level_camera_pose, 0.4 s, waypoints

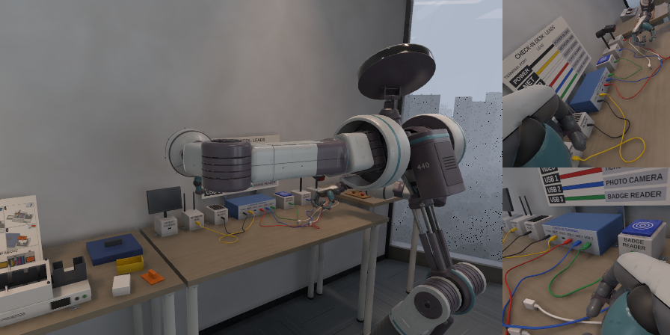R 396 571 1762, -35 75 -56, -85 0 52, 11, tips 24 36 133, 26 80 135, 9 55 92. L -189 339 1271, 0 98 18, -30 17 -94, 9, tips 24 -38 133, 26 -80 135, 9 -54 93. Base. Camera 1425, 0 18 98, 100 0 0
R599643690465575444415500552011t500500500i500500500m500500500 L453585568500598518470517406009t500500500i500500500m500500500 B500500500

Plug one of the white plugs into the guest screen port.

R597639678453559435420503560009t500501500i500499500 Lt500501500i499500500
